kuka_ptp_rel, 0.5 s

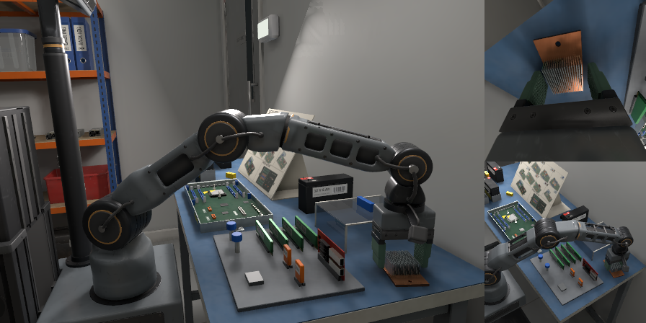R joints 26 48 57 1 75 -100, 593 -251 27, 0 1 -100, -96 27 0, 70. Torso joints 402. Base. Camera 152 -783 362, 24 95 -21, 97 -25 -3

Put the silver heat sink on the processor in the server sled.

PTP_REL {A1 -0.06, A2 -0.19, A3 0.29, A4 -0.23, A5 -0.32, A6 0.15}
GRIP(45.7)
